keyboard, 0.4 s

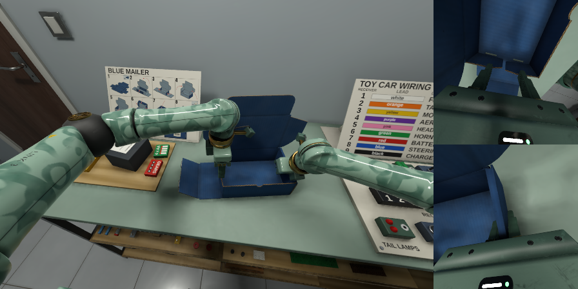R 245 499 350, -4 91 42, 100 2 6, 11. L 14 437 325, 0 100 0, 6 0 -100, 56. Base. Head 8 46. Camera 1320, 0 71 70, 100 0 0

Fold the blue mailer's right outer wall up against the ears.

R> f2 x1 L> a21 r32 s9 q8 x17
